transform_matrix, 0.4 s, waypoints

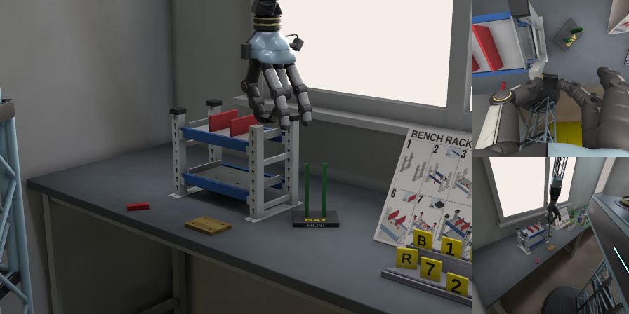R 363 -550 260, 2 2 -100, -68 -73 -2, 25, tips 0 -25 175, 30 95 176, 0 23 178, -30 95 176. Camera -1200 -755 604, 95 17 -27, 17 -99 -1
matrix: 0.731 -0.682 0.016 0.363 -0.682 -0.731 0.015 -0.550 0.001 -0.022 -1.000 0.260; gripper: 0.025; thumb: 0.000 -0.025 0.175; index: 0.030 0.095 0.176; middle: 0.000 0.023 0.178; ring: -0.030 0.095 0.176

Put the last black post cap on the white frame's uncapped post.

matrix: 0.829 -0.559 0.012 0.389 -0.559 -0.829 0.025 -0.523 -0.004 -0.028 -1.000 0.251; gripper: 0.010; thumb: 0.000 -0.020 0.174; index: 0.030 0.094 0.176; middle: 0.000 0.014 0.175
